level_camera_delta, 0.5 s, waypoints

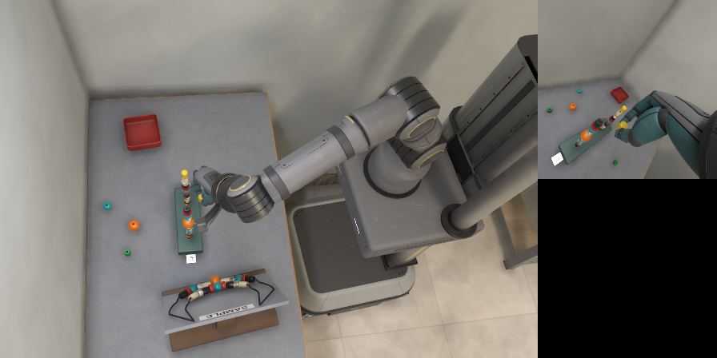R -29 944 390, -13 99 -6, -47 0 88, 2, tips 12 29 104, 14 49 105, 6 38 53. Base. Camera 1959, 10 90 42, 99 -11 0

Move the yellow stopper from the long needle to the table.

R533606507499518500498t503512496i501491497m500500500 B500500500
